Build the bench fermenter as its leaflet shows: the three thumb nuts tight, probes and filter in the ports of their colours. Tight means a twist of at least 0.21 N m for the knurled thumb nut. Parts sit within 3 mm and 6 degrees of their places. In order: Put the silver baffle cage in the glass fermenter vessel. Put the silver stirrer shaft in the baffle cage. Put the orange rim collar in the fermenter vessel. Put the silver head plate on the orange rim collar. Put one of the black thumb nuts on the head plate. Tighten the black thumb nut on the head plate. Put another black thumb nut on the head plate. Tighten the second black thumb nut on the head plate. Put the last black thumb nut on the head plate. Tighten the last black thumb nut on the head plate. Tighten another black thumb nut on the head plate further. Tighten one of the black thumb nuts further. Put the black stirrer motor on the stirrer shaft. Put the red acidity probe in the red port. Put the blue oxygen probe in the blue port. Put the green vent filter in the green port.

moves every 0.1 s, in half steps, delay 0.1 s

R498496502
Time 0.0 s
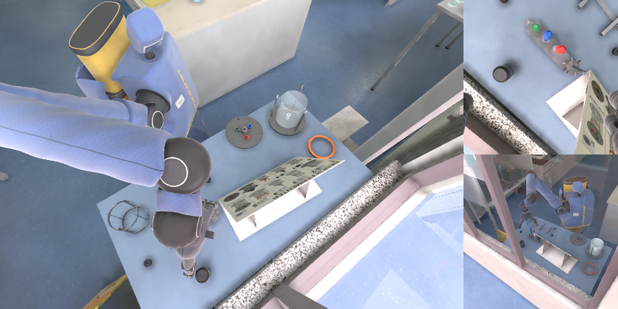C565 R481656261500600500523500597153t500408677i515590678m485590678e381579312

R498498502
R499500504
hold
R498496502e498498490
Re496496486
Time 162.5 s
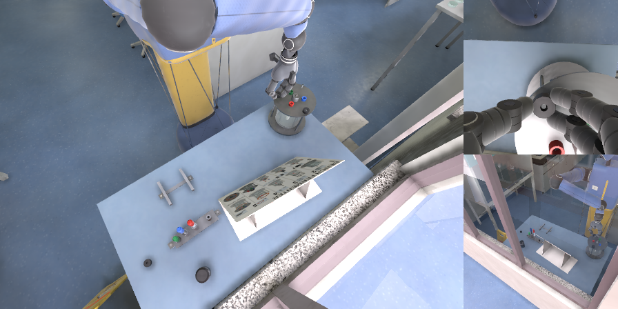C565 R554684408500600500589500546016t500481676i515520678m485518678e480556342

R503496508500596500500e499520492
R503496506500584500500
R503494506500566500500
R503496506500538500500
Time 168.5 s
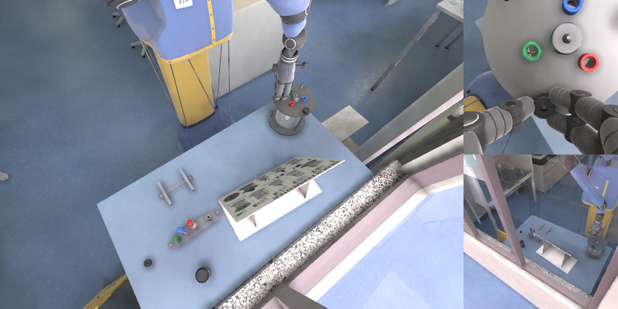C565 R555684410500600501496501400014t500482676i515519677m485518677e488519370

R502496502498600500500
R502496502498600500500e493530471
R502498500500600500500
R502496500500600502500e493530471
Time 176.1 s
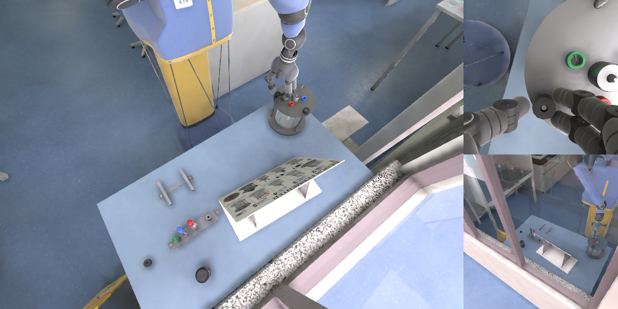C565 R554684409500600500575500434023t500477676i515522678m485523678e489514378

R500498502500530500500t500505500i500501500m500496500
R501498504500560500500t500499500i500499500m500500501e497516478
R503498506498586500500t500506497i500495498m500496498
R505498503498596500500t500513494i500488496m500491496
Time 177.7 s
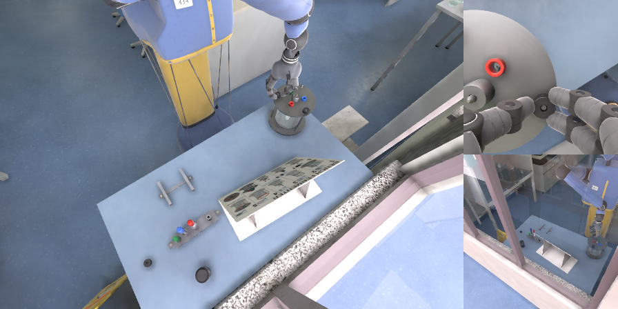C565 R555684409500600500401500515014t500482675i515518677m485518677e484535356

R498496502500600502500e494532477
R498496502500600500500
R498496502498600500500e495530479
R498496502498598502500
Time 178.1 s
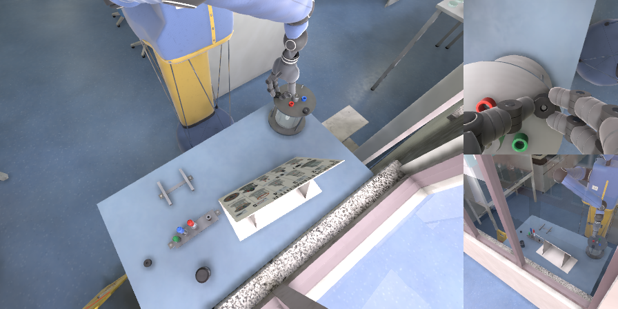C565 R555684408500600500438500579014t500482675i515518677m485518677e483541350

R499496504500598502500e495530483
R499496504500600500500
R499496504500598500500e493528483
R499496504500596502500
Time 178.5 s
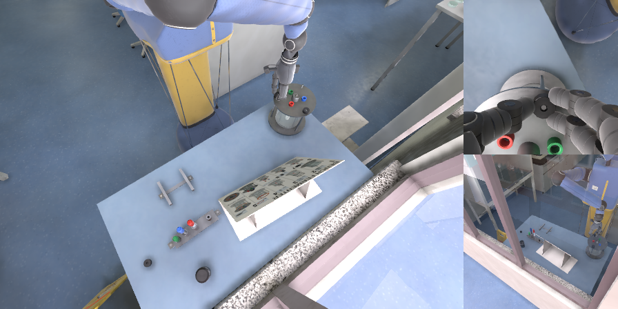C565 R554684408500600500516500599014t500482675i515518677m485518677e481549346

R499496506500596502500
R501496506500594500500e496530484
R501496506500594500500
R501496508500596502500e498526488
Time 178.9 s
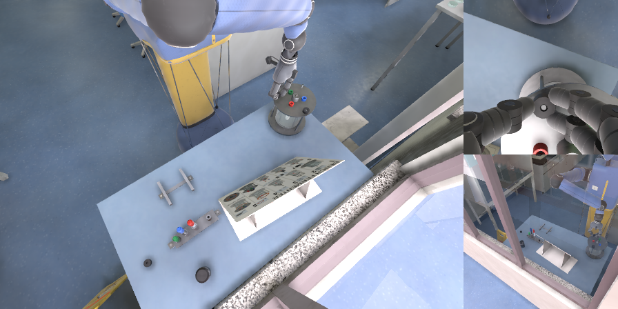C565 R554684408500600500570500571014t500482675i515518677m485518677e481554343

R501496508500596502500e498526488
R503496508500596500500e496526488
R503496508500596500500e496526488
R503496506500586500500e497524490
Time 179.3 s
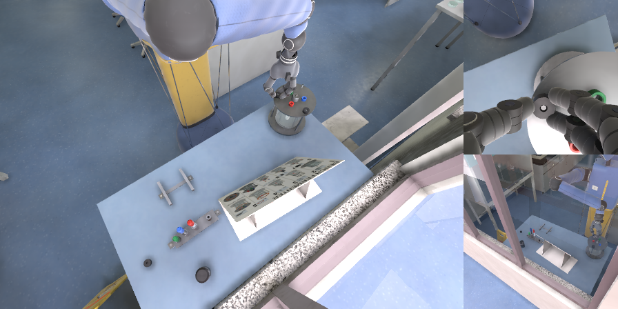C565 R554684409500600500600500507014t500482675i515518677m485518677e481559341

R505496505500574500500
R503496506500550500500
hold
hold
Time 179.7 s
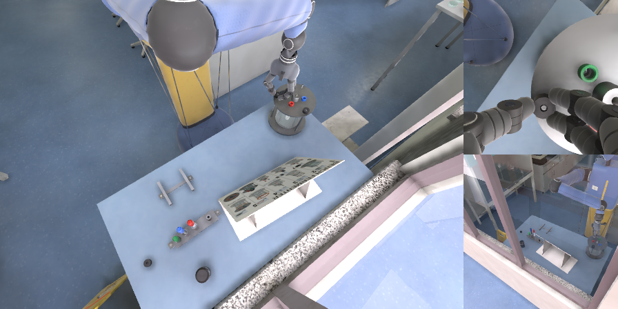C565 R553684409500600500592500462014t500482675i515518677m485518677e481564340

Rt500515494i500489496m500491497
R505494503500496500500t500507498i500495499m500496499
Rt500499500i500501500m500501500
R503492504t500498500i500502500m500502500
R503478504t500498500i500503500m500503500e494480503
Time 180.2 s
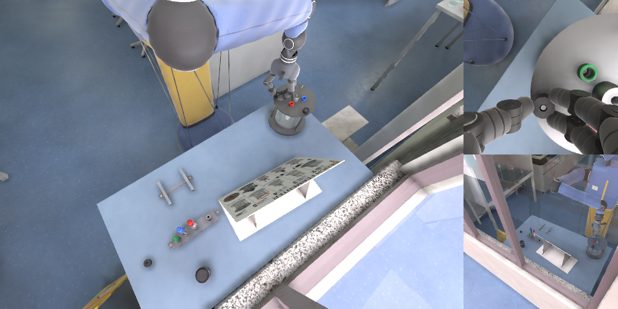C565 R554684409499600500593501463017t500480676i515519678m485519677e481563340

R500460502500496500500t500497500i500504500m500504500e487446510
R495438495500494500500t500494500i500506500m500506500e476422514
R488424488500492500500t500494500m500506500e461424508
R473422470500484500500i500504500e440438493
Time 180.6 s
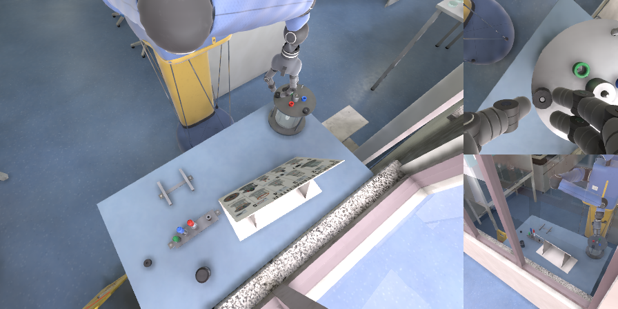C565 R554676408500600500594500465025t500476676i515523678m485523677e478553342

R457428446500474500500t500498500e418450478
R447438429500468500500m500501501e404460470
R440452422500464502500e398468469
R437466421500462502500e401478473
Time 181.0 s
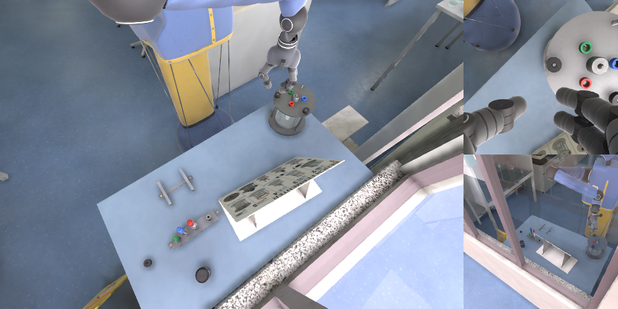C565 R543660395501600500599500485033t500472676i515527678m485527678e456539337

R435474419498460502500t500499501e399482475
R435480417498460500500e399490475
R435484417498460500500e399494477
R432490415498460502500e402498481
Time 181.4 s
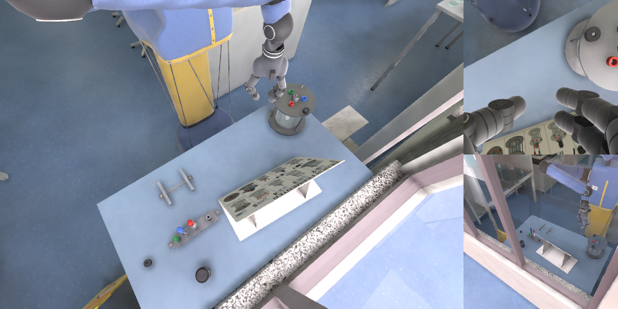C565 R529655377501600500599499514034t500471677i515527678m485527678e434536332

R432494415498460502500e405502484
R434498415498460500500e405506488
R435500417498460500500e409508490
R435502417498460502500e412510491
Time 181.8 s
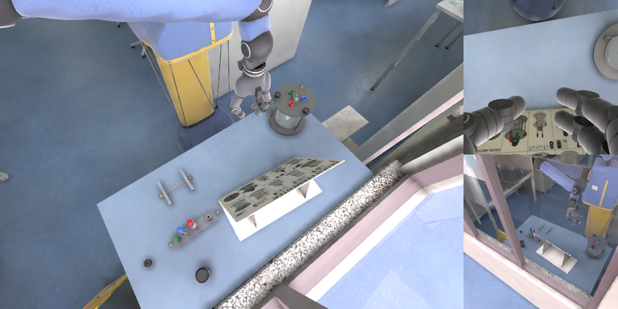C565 R514655358500600501590499543034t500471677i515527678m485527678e413537329

R434504415498460502500e416512495
R432508415498460500500e419516496
R432508415498458500500e421516498
R433510417498458500500e425520499
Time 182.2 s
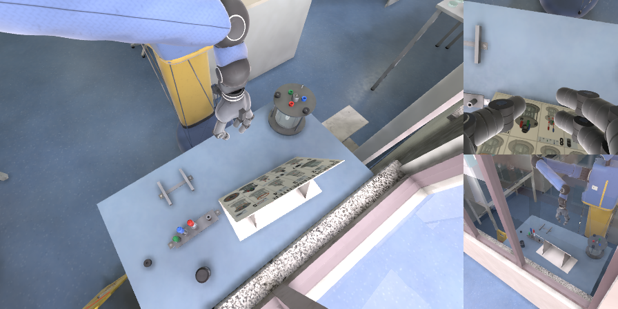C565 R501656341500600501576499565034t500471677i515527678m485527678e399539328

R435512417498460500500e432520502
R435514417498460500500e438518503
R435516417496460501500e444520503
R435518417496462501500e448522502
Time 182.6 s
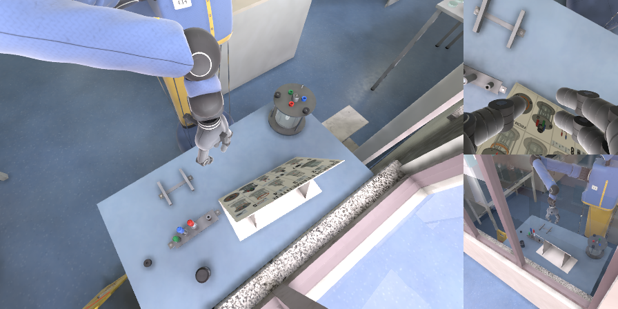C565 R486659323500600502552499585034t500471677i515527678m485527678e383542329

R435520417498462500500e452522503
R435522417498460500500e451536499
R437522417496460501500e457540496
R437526417496460501500e464530499
